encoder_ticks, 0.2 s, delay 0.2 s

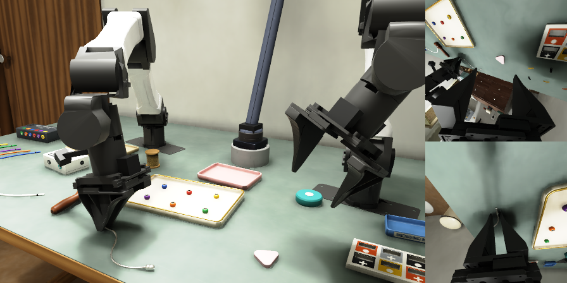R joints 38 45 65 62 81 -63, 441 -19 14, 1 21 -98, -98 -19 -5, 16. L joints -16 -18 125 59 58 -21, 279 283 113, 35 -45 -82, 23 89 -39, 75. Camera 739 446 319, -76 -58 -29, -61 79 0
2478,2563,2788,2750,2969,1335,16,1864,1843,3468,2719,2707,1809,75

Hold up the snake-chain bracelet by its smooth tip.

2478,2563,2788,2750,2963,1335,0,1864,1843,3468,2719,2707,1809,75
